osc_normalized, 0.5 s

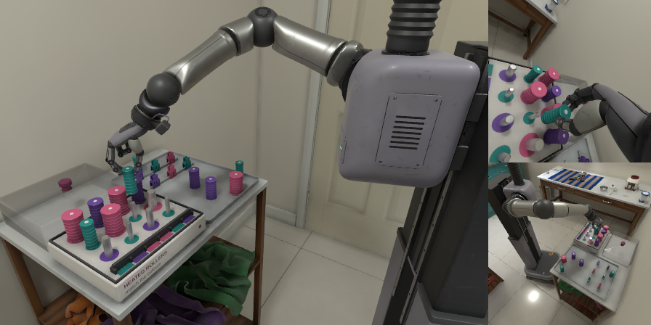R 584 -17 181, 1 -1 -100, 93 36 0, 20, tips 13 24 104, 20 57 105, 4 55 105, -8 36 47. Base. Camera 200 563 521, 17 -88 -45, -98 -19 1

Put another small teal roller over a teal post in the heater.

[-0.007, 0.023, -0.040, -0.008, -0.003, 0.011, 0.87, 0.000, 0.000, 0.000, 0.000, 0.000, 0.000, 0.000, 0.000, 0.000, 0.000, 0.000, 0.000, 0.000, 0.000, 0.000]
